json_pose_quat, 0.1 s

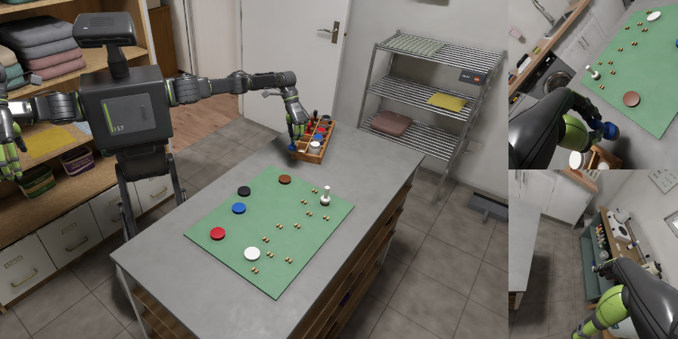R 410 -271 381, 0 0 -100, 100 0 0, 96, tips 15 -12 123, 21 106 124, 4 106 125, -13 107 122, -28 104 102. L 222 595 152, 0 -1 -100, -99 -15 0, 9, tips 15 -34 124, 24 -60 125, 6 -58 125, -10 -41 57, -21 -41 52. Base. Camera 1272 53 908, -74 26 -62, 34 94 0
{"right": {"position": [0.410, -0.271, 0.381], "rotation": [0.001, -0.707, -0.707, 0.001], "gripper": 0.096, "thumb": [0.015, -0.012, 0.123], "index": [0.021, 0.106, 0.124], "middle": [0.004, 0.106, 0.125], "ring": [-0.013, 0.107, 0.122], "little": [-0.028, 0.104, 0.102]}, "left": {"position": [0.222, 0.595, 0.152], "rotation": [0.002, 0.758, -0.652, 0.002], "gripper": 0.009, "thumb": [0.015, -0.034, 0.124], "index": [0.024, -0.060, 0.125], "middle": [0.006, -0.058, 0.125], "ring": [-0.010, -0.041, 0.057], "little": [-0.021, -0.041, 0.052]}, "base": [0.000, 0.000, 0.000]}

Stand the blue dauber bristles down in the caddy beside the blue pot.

{"left": {"position": [0.193, 0.634, 0.152], "rotation": [-0.002, 0.747, -0.665, 0.001], "gripper": 0.000, "thumb": [0.016, -0.046, 0.120], "index": [0.023, -0.054, 0.123], "middle": [0.006, -0.052, 0.123], "ring": [-0.011, -0.042, 0.056], "little": [-0.021, -0.042, 0.051]}}
